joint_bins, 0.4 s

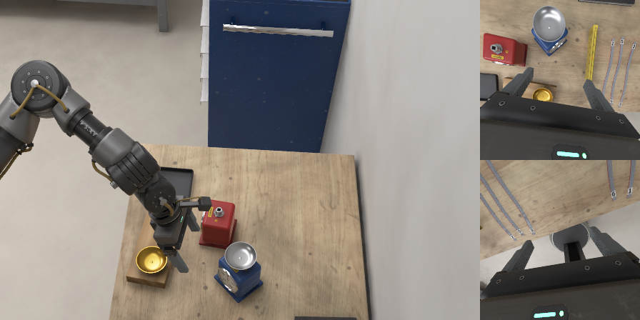R joints 132 -13 -131 101 -33 32 -155, 456 33 169, 0 0 -100, 0 -100 0, 110. L joints -32 125 21 110 -50 8 135, 519 484 193, 34 0 -94, 0 -100 0, 98. Torso joints 738. Camera 727 -286 1508, -9 62 -78, 98 19 4

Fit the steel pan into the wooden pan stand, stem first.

128 128 128 128 128 128 128 255 94 129 138 81 171 117 103 227 128
